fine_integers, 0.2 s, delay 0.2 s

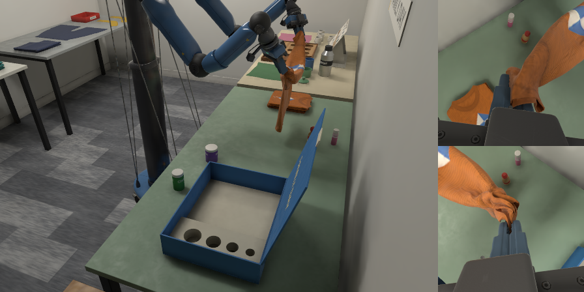R 646 -203 416, 36 39 -85, 74 -68 0, 4. L 652 225 416, 42 -43 -80, -72 -70 0, 7. Base. Camera 855 -1454 881, -30 78 -55, 94 35 -1
64584,-20325,41637,-25845,-11380,-7396,413,65171,22516,41638,25487,-10726,8547,718,0,0,0

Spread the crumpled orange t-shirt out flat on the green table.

68177,-20366,38351,-25960,-11137,-7544,0,68667,21866,38239,25689,-10970,8025,555,-3,5,3
